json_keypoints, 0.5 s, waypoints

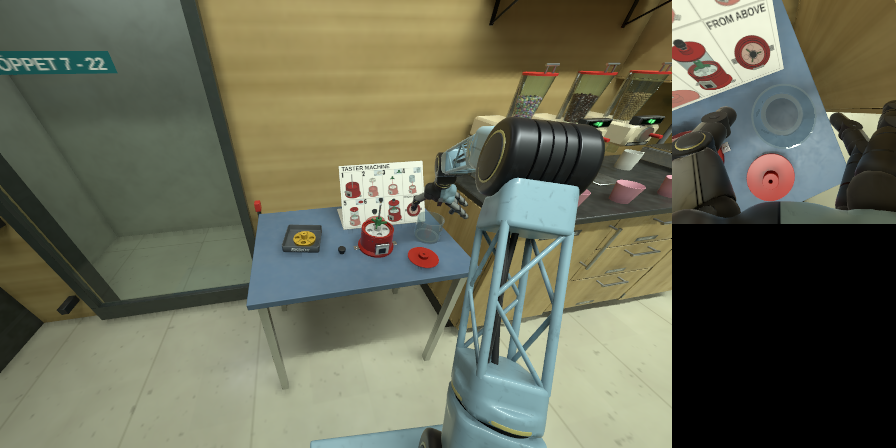R 867 -306 152, 41 -19 -89, -34 -94 4, 131, tips 0 -78 176, 30 125 157, 0 76 179, -30 124 157. Base. Head -6 35. Camera 28 194 701, 81 -8 -58, -10 -100 0
{"arm": {"points": [817.5, -283.9, 258.5, 893.0, -235.7, 148.7, 841.3, -377.2, 154.6], "thumb": [0.0, -78.3, 176.3], "index": [30.3, 124.6, 157.0], "middle": [0.0, 75.8, 178.5], "ring": [-30.3, 124.3, 156.9]}, "base": [0.0, 0.0, 0.000], "head": [-0.096, 0.619]}

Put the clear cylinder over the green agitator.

{"arm": {"points": [816.6, -287.4, 201.9, 893.0, -239.5, 92.5, 839.1, -380.5, 97.3], "thumb": [0.0, -78.4, 176.2], "index": [30.3, 124.5, 157.1], "middle": [0.0, 75.4, 178.4], "ring": [-30.3, 124.4, 156.8]}, "base": [-0.1, 0.0, 0.000]}
